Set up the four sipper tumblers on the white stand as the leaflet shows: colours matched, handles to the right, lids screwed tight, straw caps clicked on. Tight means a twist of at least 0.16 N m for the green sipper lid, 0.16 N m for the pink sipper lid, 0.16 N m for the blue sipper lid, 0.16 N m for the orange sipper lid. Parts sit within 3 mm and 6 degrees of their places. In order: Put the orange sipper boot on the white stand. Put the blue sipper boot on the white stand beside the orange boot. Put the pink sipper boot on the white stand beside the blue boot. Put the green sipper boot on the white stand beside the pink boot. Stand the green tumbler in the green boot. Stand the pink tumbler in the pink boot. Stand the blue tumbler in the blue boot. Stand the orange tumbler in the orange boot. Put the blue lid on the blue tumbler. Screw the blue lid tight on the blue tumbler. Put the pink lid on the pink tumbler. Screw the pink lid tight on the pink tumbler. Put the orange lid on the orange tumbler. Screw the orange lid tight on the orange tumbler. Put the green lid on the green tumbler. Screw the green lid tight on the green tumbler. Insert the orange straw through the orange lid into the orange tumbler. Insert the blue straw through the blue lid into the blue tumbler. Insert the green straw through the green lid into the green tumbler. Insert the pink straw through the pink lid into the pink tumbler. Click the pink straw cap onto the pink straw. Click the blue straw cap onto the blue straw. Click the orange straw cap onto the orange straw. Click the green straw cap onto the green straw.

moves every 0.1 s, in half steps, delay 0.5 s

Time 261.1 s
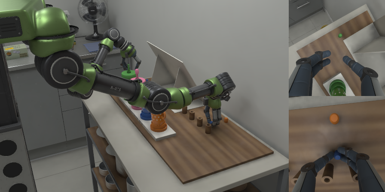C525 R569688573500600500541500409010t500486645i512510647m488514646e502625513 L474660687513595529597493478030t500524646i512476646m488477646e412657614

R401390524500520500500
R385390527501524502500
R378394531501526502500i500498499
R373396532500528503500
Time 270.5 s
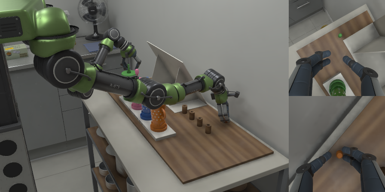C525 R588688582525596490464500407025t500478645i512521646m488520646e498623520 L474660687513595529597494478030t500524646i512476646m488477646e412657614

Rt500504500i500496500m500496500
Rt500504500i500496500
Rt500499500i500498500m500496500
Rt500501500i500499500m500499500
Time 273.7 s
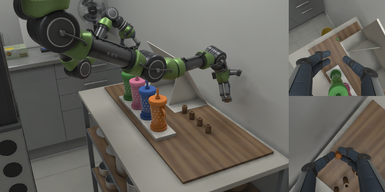C525 R588661582525596490464500407009t500488645i512512646m488515646e498596520 L474633687513595529597494478030t500524646i512476646m488477646e412630614

R371438472500474500500i500498500 L530622561474448503500
R362434468498470501500t500504499m500496499 L531626563473446502500
R360432468498468501500 L530626558474446500500
R360432468498466501500i500497499 L528620552476452502500
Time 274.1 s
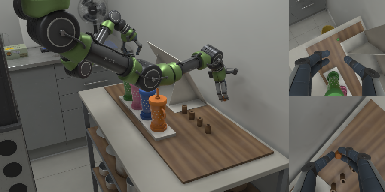C525 R583658581526596492468500405009t500487645i512512646m488515646e494604517 L476640691510596525599493488036t500527646i512474646m488474646e413630614

R361432469498466501500 L520602540481460502500
R361434469498466501500 L513576525488472502500
R358434469498466501500 L507548512494482499500
R357436468500468503500
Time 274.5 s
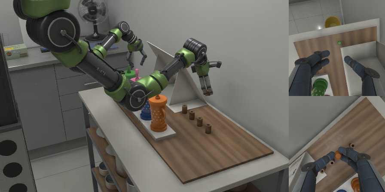C525 R562648577528596496482501402009t500487645i512512647m488515646e481620511 L481661701502599511598496517036t500527646i512474646m488474646e416626619

R360440468500470503500 L499506498
R367446470497474503500 L497500497
R387462476497478503500
R415480482498484501500
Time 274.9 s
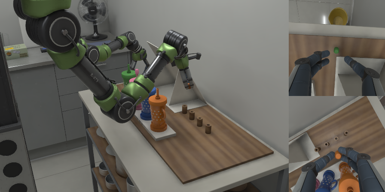C525 R539637572529596501502501400009t500487645i512512647m488515646e470629505 L485678707500600500592500539036t500527646i512474646m488474646e421618627

R447496489500490503500
R474500493
R489500496t500502499i500499499m500497499
hold
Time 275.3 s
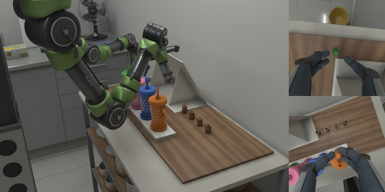C525 R516627568528596506518500402009t500487645i512512647m488515646e462633502 L485680708500600500591500541036t500527646i512474646m488474646e422617628

hold
hold
R497514497500500503500
R496528495498500504500
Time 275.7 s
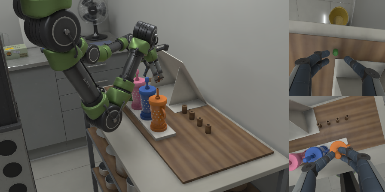C525 R508626566527596507524500403009t500487645i512512647m488515646e457635500 L485680708500600500591500541036t500527646i512474646m488474646e422617628

R498540494499500506500
R498542494499500506500
R498538494
R499532496
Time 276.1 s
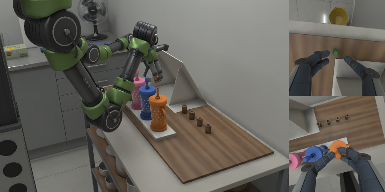C525 R507626566526596507524500403009t500487645i512512646m488515646e457635500 L485680708500600500591500541036t500527646i512474646m488474646e422617628

R499524496
R500518497
R499512496
hold
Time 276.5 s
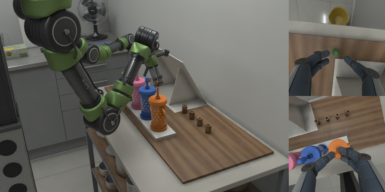C525 R507633566523597506524500403009t500487645i512512646m488515646e456636498 L485680708500600500591500541036t500527646i512474646m488474646e422617628

hold
hold
R499502498t500506498i500496499m500494498
Rt500512495i500492497m500490496
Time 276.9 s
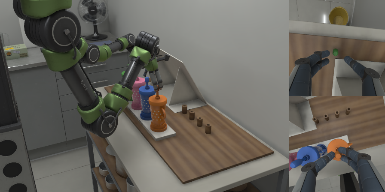C525 R507637566523597506524500403009t500487645i512512646m488515646e454637496 L485680708500600500591500541036t500527646i512474646m488474646e422617628

Rt500515493i500489496m500488495
R499504496m500488495
R499506496t500513494
R499510496
R499512498i500491497
R500514497
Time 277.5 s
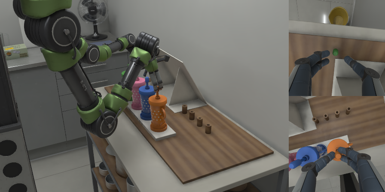C525 R507638566523597506524500403007t500489645i512511646m488514646e453638495 L485680708500600500591500541036t500527646i512474646m488474646e422617628

hold
R499512496
hold
hold
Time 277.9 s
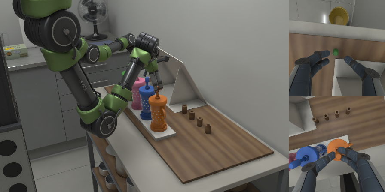C525 R507638566523597506524500403006t500489644i512510646m488514645e453638495 L485680708500600500591500541036t500527646i512474646m488474646e422617628

R499506496t500511496
R499500496
R500494497t500510496i500492497m500489496
R500490497i500493498
hold
R497492497t500506498i500496499m500492498
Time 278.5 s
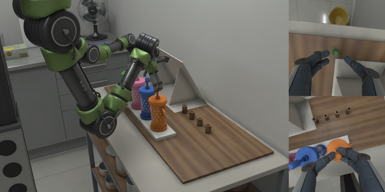C525 R507638566523597506524500403006t500489644i512510646m488514645e453638495 L485680708500600500591500541036t500527646i512474646m488474646e422617628

hold
hold
hold
hold
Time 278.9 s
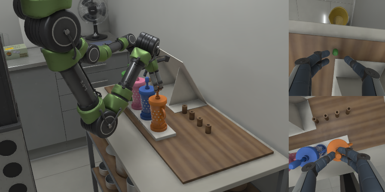C525 R507638566523597506524500403006t500489644i512510646m488514645e454638495 L485680708500600500591500541036t500527646i512474646m488474646e422617628

R499500498
R499502498497500500500
R499504498
R499506498
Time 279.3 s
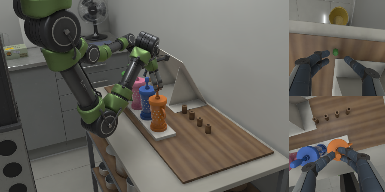C525 R507637566523597506524500403007t500488645i512511646m488514646e454638496 L485680708500600500591500541036t500527646i512474646m488474646e422617628

R497508497
R499508496
R499508496i500495498m500492497
Rt500508497i500494498m500491497
Rt500510496i500493497m500490496
hold
